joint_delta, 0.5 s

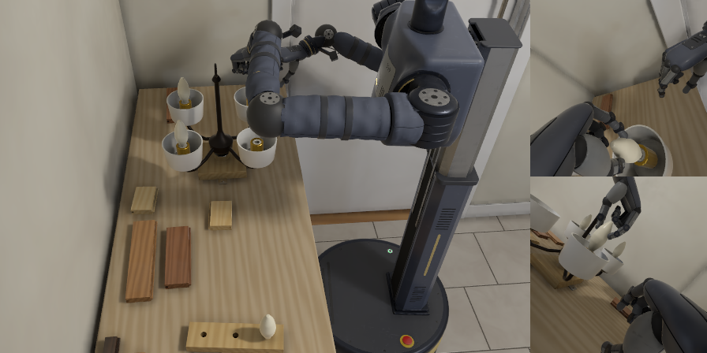R joints -29 24 35 131 79 -55 -41, 393 -325 963, 47 24 -85, 76 38 53, 32, tips 15 14 124, 15 79 126, 6 44 74, -10 40 66, -21 39 60. L joints 91 5 -88 97 68 -63 42, 456 -169 1066, 0 0 -100, -57 82 0, 8, tips 4 -31 124, 24 -63 125, 7 -45 70, -10 -42 62, -22 -41 56. Torso joints 740. Base. Camera 389 1093 1894, 2 -72 -69, -100 -3 0

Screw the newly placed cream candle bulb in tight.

Rt500500500i500500500m500500500r500500500l500500500 L500500500499500500499499t492500500i508500499m500500500r500500500l500500500 B500500500
